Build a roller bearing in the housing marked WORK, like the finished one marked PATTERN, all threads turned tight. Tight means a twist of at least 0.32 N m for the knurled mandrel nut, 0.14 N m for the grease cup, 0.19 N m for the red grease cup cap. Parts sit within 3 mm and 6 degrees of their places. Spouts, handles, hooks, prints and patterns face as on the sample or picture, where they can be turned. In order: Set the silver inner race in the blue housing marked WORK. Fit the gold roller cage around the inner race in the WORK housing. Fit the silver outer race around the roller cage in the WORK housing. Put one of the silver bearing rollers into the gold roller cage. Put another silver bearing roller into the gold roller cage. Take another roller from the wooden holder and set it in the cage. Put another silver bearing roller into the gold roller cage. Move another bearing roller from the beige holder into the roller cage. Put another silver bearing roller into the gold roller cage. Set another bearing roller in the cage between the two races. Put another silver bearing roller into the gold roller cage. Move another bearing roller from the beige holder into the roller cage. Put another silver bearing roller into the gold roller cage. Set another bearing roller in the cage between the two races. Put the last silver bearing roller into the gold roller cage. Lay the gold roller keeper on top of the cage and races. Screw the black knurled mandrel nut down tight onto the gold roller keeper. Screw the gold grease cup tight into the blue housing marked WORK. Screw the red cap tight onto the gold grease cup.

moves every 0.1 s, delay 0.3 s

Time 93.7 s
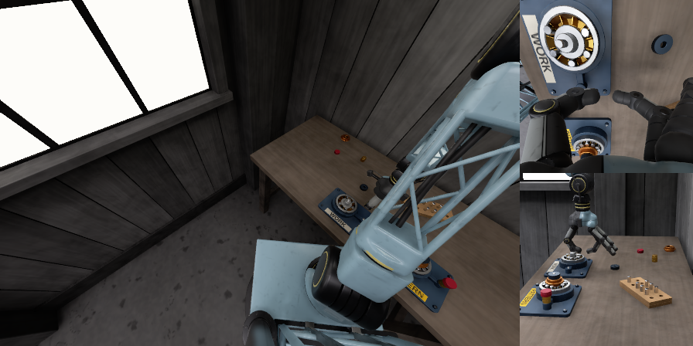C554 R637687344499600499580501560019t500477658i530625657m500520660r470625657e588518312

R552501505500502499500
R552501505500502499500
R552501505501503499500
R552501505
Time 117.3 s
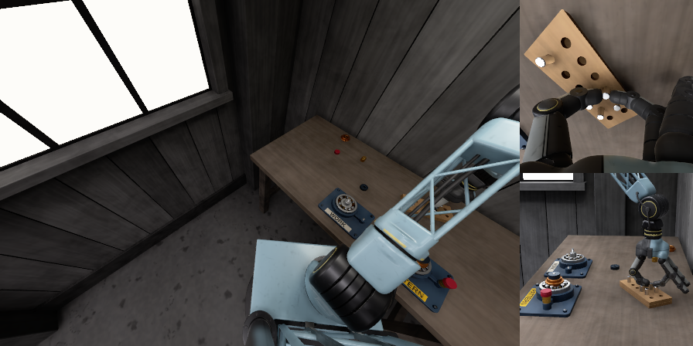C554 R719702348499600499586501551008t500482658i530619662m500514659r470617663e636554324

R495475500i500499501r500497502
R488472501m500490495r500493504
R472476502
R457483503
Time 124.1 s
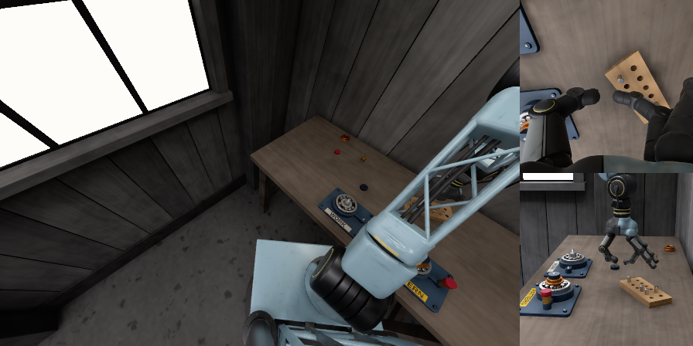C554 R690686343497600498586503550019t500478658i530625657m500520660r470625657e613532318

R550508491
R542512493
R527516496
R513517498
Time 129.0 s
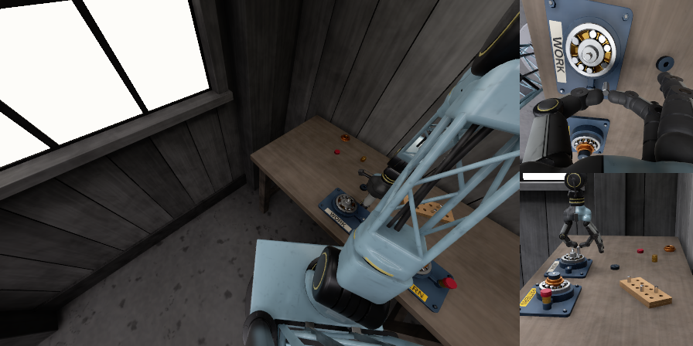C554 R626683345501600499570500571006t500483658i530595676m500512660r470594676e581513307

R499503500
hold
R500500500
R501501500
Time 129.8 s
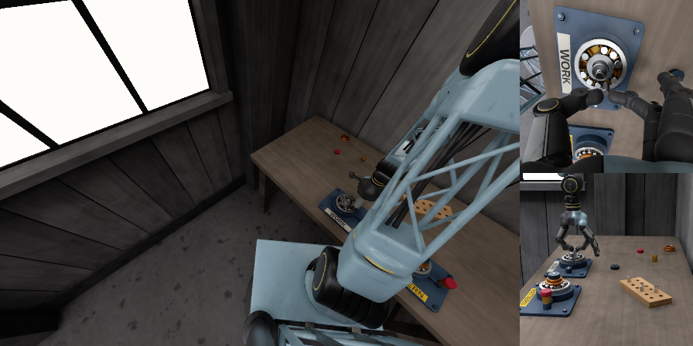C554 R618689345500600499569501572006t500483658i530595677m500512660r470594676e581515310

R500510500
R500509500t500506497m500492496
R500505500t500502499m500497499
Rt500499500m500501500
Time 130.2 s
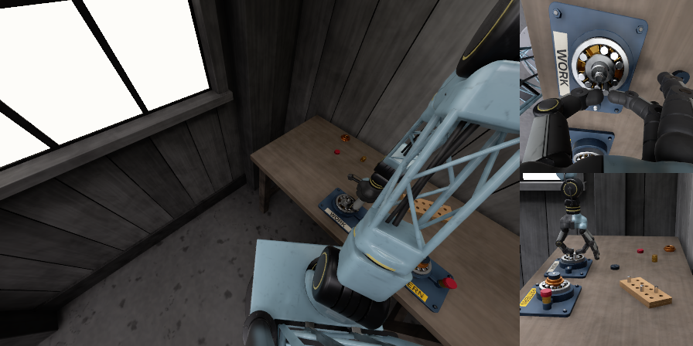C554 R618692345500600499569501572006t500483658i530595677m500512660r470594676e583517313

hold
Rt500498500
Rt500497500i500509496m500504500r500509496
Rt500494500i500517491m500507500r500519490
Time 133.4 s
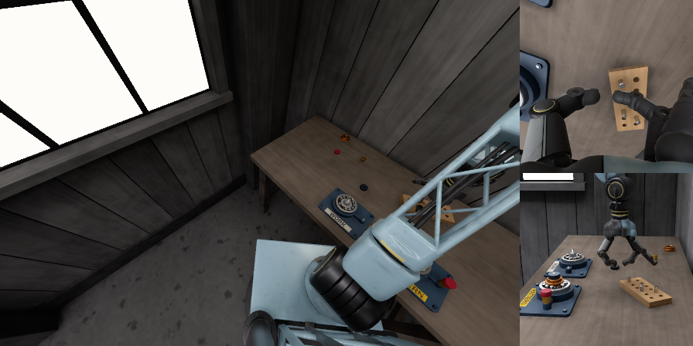C554 R690688341499600499551502586019t500478658i530625657m500520660r470623658e617531312

R539511497500497499500
R525515499
R511516501
R502510500
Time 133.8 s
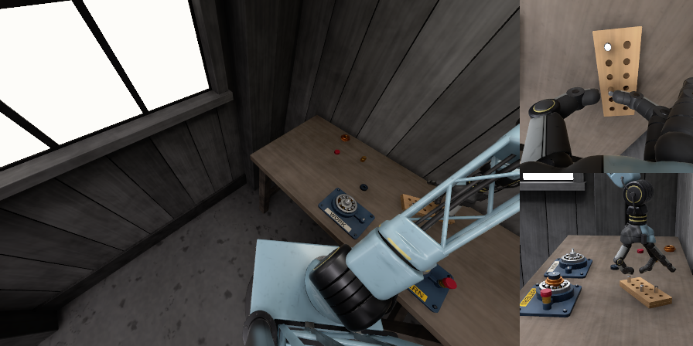C554 R709690340499600499546502589019t500478658i530625657m500520660r470623658e631540311

hold
hold
hold
hold
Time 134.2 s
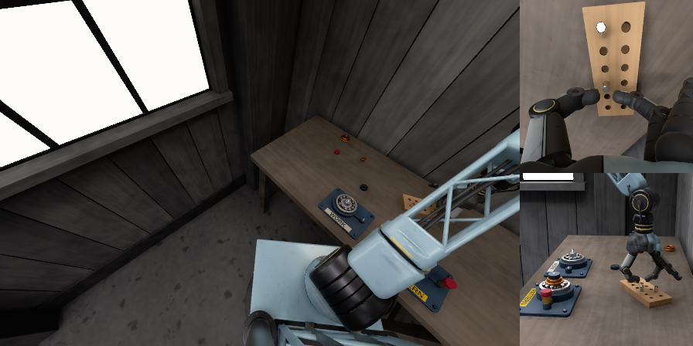C554 R716696340499600499545502590019t500478658i530625657m500520660r470623658e637546313

R500506500
R500512500
R500514501
R500511501
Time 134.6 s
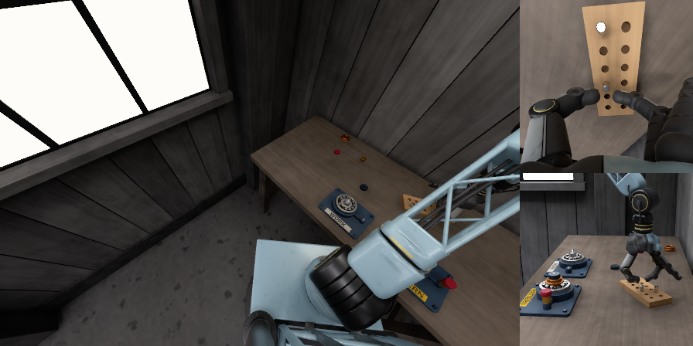C554 R716696340500600499545501590019t500478658i530625657m500520660r470623658e637546313

R500506500
R500503499
hold
hold
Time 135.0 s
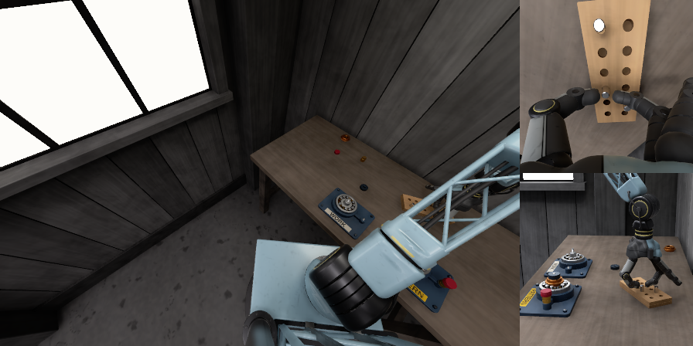C554 R716701340499600499545501590019t500478658i530625657m500520660r470623658e639549314

Rt500502500m500498500
Rt500505500m500495500
hold
Rt500504500m500495500
Rt500504500m500495500
Rt500500499i500499501m500497498r500501499
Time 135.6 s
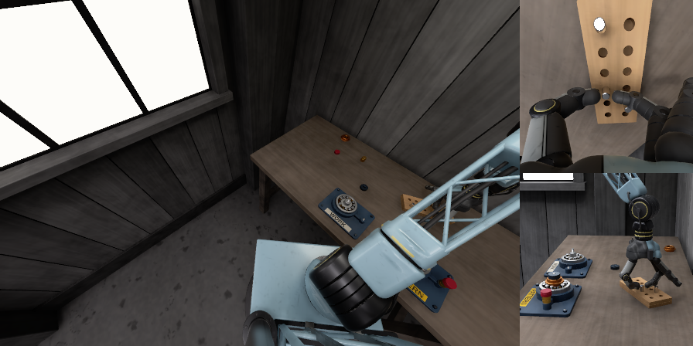C554 R716702340499600499545501589016t500479658i530625657m500518660r470623658e639549314

Rt500502498i500496504m500494496r500498502
Rt500505496i500493506m500490493r500494505
R500498500i500492507r500491507
R500491500t500507497i500492506m500490495r500491507
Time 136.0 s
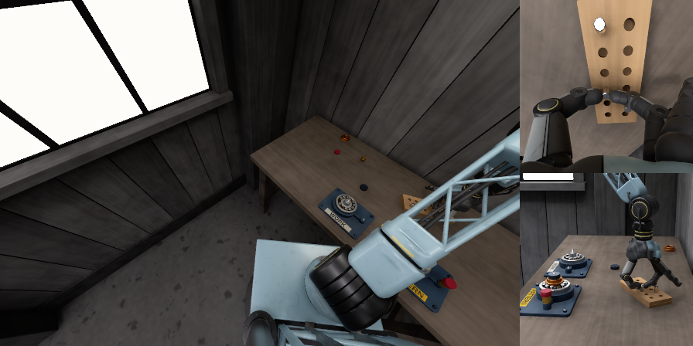C554 R716702340499600499545501589009t500482658i530625657m500515661r470623658e639549314

R499483500i500492506m500490496r500494505
R495477501i500492506r500497502
R488475501t500506497i500492505
R473478503i500493504r500498501
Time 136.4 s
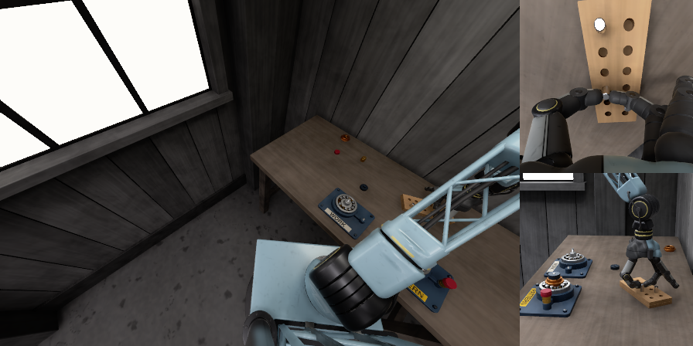C554 R716700340499600499545501589008t500482657i530617664m500514659r470612668e638548313

R459484505i500497502r500497502
R449489506i500495503r500497502
R447492505i500495503r500497502
R446493505i500497502r500499501
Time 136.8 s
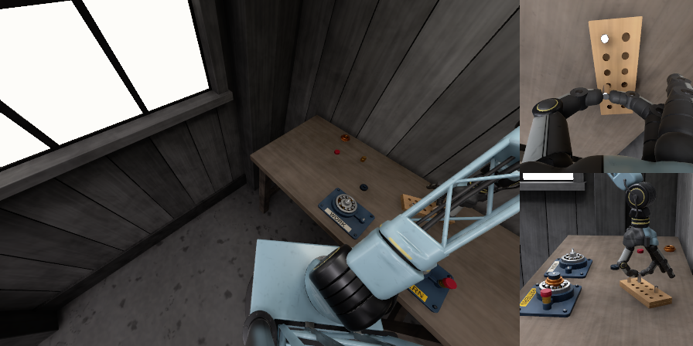C554 R710691341500600499545501589007t500483657i530606671m500514659r470608670e631541312

R446494506i500498501
R446494506
R446493506i500500499r500502499
R446493506i500499500
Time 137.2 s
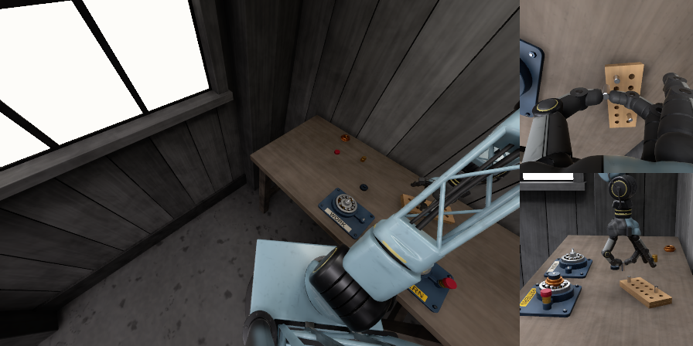C554 R688687343500600499545501589007t500483657i530602674m500514659r470605672e617530311

R447493506i500498501
R447494505i500495502
R446493505
R446493506
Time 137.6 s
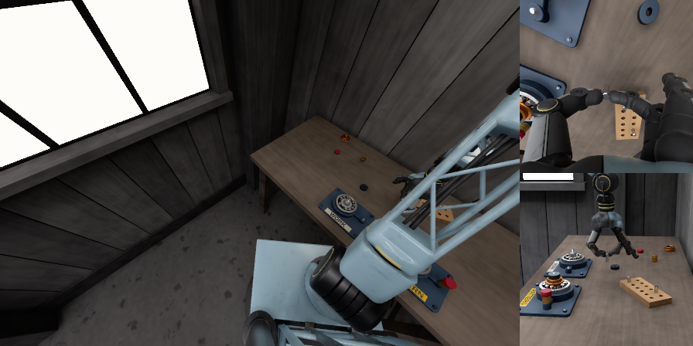C554 R664684345500600499545501590007t500483657i530601674m500514659r470607671e603522309

R446493506i500498501
R447494506
R446494506
R446496506
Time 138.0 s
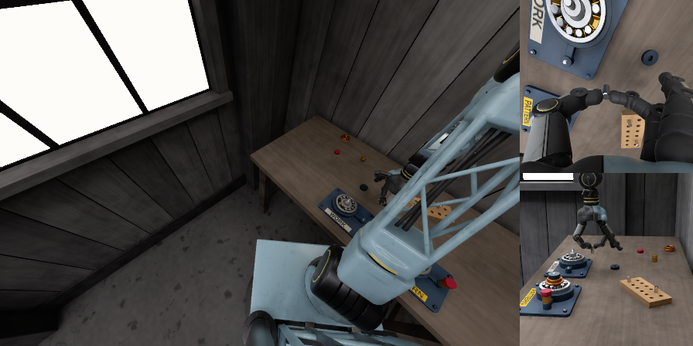C554 R644681347500600499545501590007t500483657i530596676m500514659r470606671e590516307

R448500506
R456511505
R466521503
R481524503
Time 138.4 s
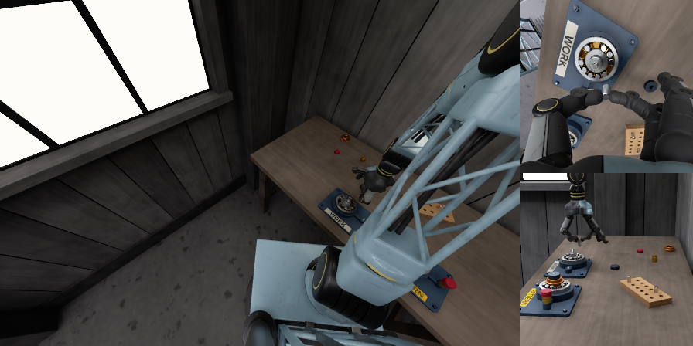C554 R618678350501600499545501590007t500483657i530595676m500514659r470606671e577511303

R492520501
R499511500
hold
R500500500501500500500
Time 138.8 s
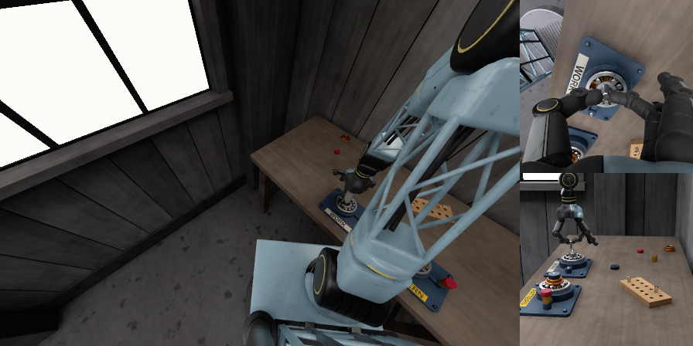C554 R603686352501600498545501590007t500483657i530595676m500514659r470606671e574513308

hold
hold
R500504500
R500509499
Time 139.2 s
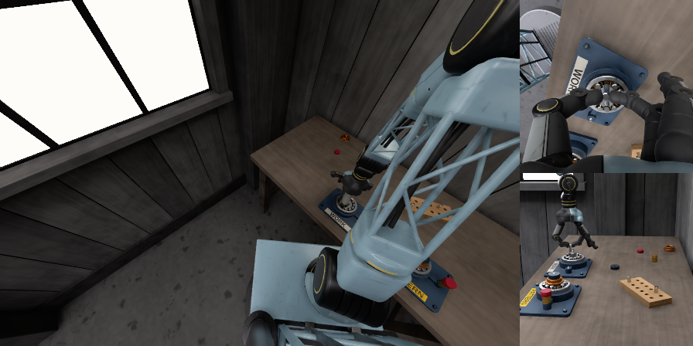C554 R603688352500600499545501589007t500483657i530595676m500514659r470606671e575514311

R500510499
R500509500
R500508500
R500508500t500504498m500492497
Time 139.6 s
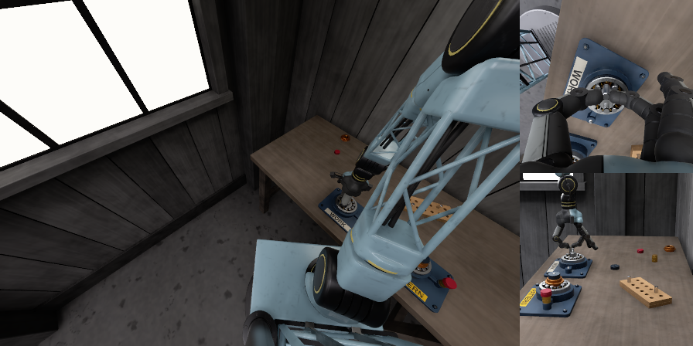C554 R603690352500600499545501590007t500483657i530595676m500514659r470606671e576515313

R500505500t500502499m500497499r500501500
Rt500499500m500500499
Rm500500499
Rt500499500m500501500r500500501
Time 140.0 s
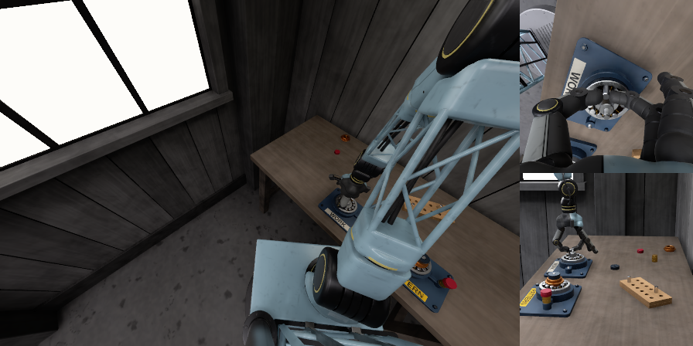C554 R602694352500600499545501590007t500483657i530595676m500514660r470606671e578517316

Rt500499500m500501500r500498502
Rt500497500m500503500r500499501
Rt500495499m500504499
Rt500497500i500505497r500505497
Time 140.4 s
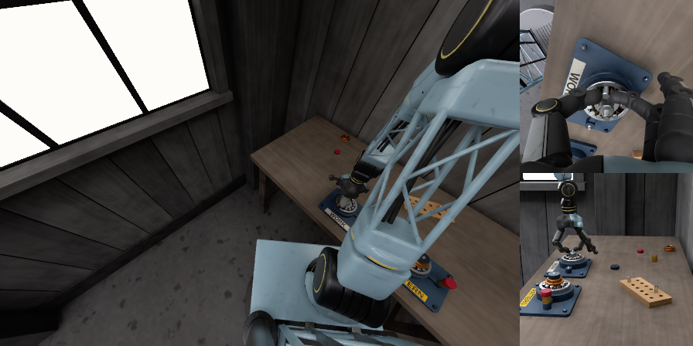C554 R602695352500600499545501590011t500481658i530595676m500515660r470607671e578517316

Ri500517491m500502500r500508495
Ri500520489r500514490
Ri500519488m500501501r500510493
Ri500512491
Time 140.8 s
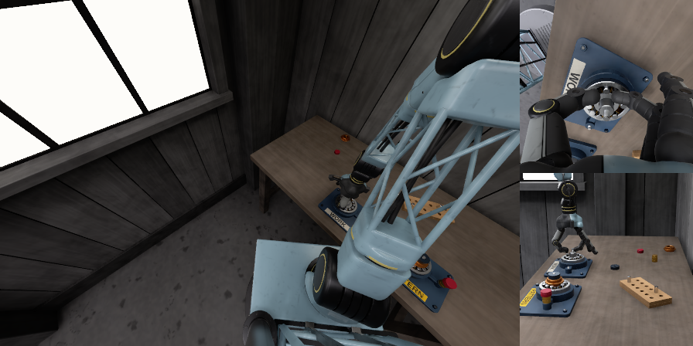C554 R602695352500600499545501590018t500478657i530596676m500519659r470606672e578517316

Rr500505495
Ri500505496r500507494
R500498500i500505496r500507494
R501491500i500505496
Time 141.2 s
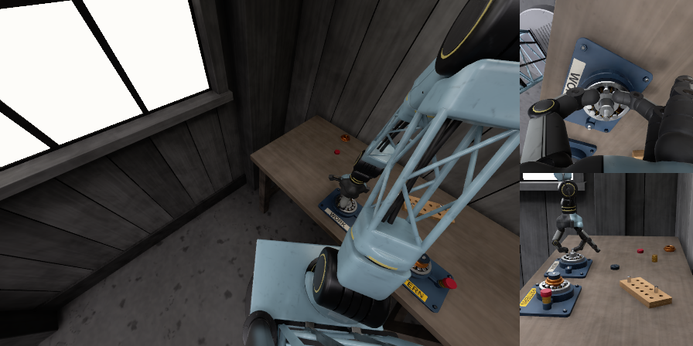C554 R602695352500600499545501590019t500477657i530617663m500520660r470617664e578517316

R504482499i500504497
R516477498500499500500
R531477498500498500500
R544485498500497501500
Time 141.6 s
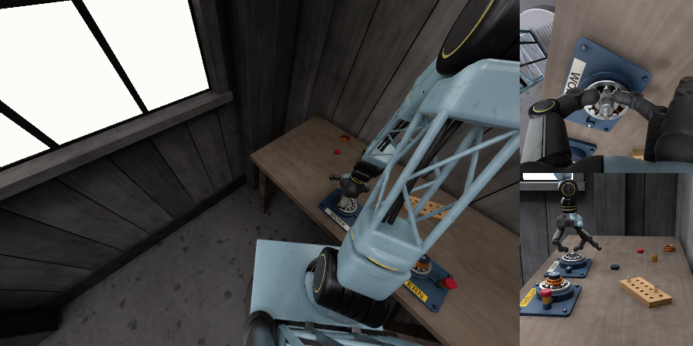C554 R603693352500600499545501590019t500477657i530622659m500520660r470624658e578516315

R551494498500496500500
R554500498500495500500e524508506
R555502498500495500500e525510507
R555503497500495499500e528511506
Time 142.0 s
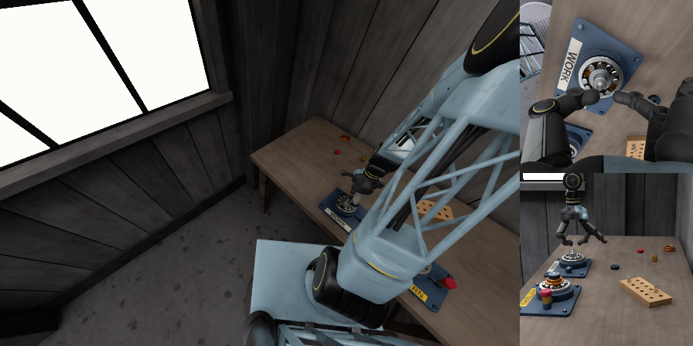C554 R614684351500600500542501591019t500477657i530624658m500520660r470624657e580513307

R555502497500496499500e529511504
R554502497500495499500e530512503
R554503497500495499500
R554503497500495499500
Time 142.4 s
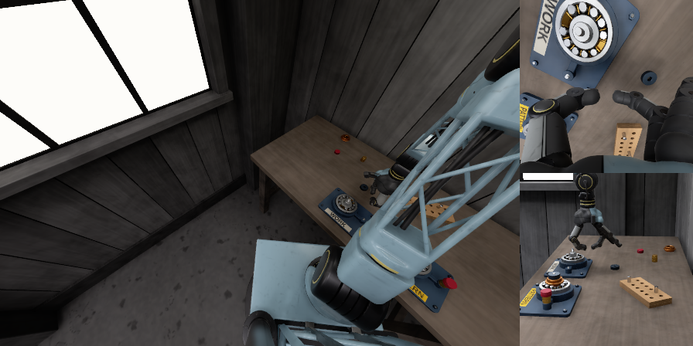C554 R638685350499600499535501594019t500477657i530624658m500520660r470624657e592517309

R554502498500495499500
R554502498500495499500
R554502497500496500500
R554503497500496500500
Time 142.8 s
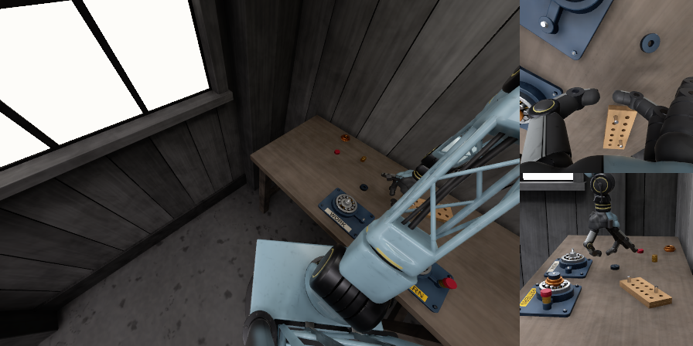C554 R661686349499600499528501596019t500477657i530624658m500520660r470624657e605523310

R554503497500495499500
R554502498500495499500
R554502498501495499500
R554503497501495499500
